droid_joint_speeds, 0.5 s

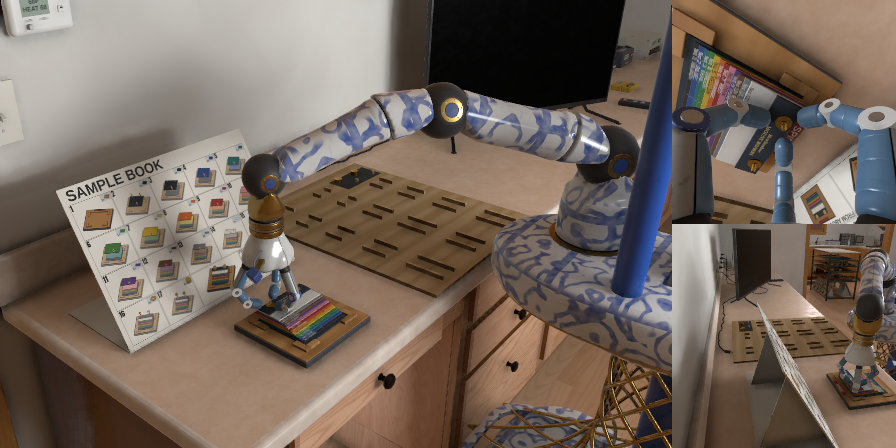R joints -46 67 20 46 -19 70 60, 440 510 806, 0 0 -100, 100 2 0, 29, tips 0 -22 133, 19 11 133, -19 11 133. Torso joints 478. Base. Camera -313 1235 1492, 57 -69 -45, -77 -64 1

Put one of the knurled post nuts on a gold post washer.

[0.00, -0.09, 0.01, -0.04, 0.02, 0.13, -0.02, 0.80, 0.000, 0.000, 0.000, 0.000, 0.000, 0.000, 0.000, 0.000, 0.000, 0.000, 0.000, 0.000, 0.000]
